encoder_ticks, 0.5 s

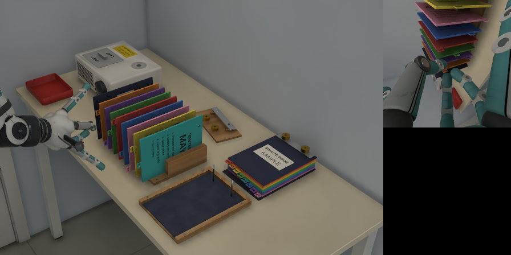R joints 51 44 113 105 55 81, 572 -324 930, 88 16 -45, -40 77 -50, 12, tips 0 -14 146, 108 -35 133, 8 11 146, -8 12 147, -108 -35 133. Torso joints 708. Base. Camera 1 -1399 1756, 54 62 -57, 76 -65 1
2633,2549,3336,3246,2672,2969,12,0,-14,146,108,-35,133,8,11,146,-8,12,147,-108,-35,133,708,0,0,2048

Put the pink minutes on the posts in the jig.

2638,2588,3332,3375,2679,3229,12,0,-14,146,112,-36,130,8,12,146,-8,12,146,-112,-36,130,708,0,0,2048
